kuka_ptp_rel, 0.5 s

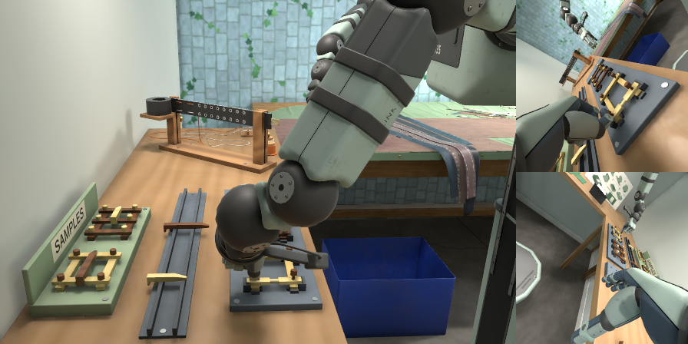R joints 104 77 46 131 30 2 -115, 328 -207 68, -1 0 -100, 36 93 -1, 81, tips 13 -10 103, 18 89 104, 3 90 105, -11 90 102. L joints 103 42 5 77 -37 -40 -105, 477 298 32, 12 -15 -98, -8 98 -16, 0, tips 29 -54 86, 17 -35 54, 4 -34 54, -8 -32 49. Torso joints 819. Base. Camera 440 859 399, 3 -94 -34, -100 -3 1

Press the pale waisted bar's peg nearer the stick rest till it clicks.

R: PTP_REL {A1 -0.02, A2 -0.12, A3 0.03, A4 -0.09, A5 -0.02, A6 -0.04, A7 0.07}
L: PTP_REL {A1 -2.09, A2 0.39, A3 0.83, A4 -1.86, A5 -0.61, A6 -0.53, A7 -0.09}
